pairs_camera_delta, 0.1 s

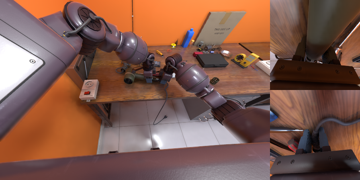R 203 -66 650, -8 56 83, -23 80 -56, 21. L 105 -82 656, 21 59 78, 18 -80 57, 39. Camera 511, 0 -57 -82

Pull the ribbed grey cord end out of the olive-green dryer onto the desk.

R: position x=+7 y=-4 z=+4 rotation rx=+0.0 ry=-5.3 rz=-8.5 grip=-21 | L: position x=-4 y=-1 z=+0 rotation rx=+0.1 ry=+1.2 rz=+2.1 grip=-10
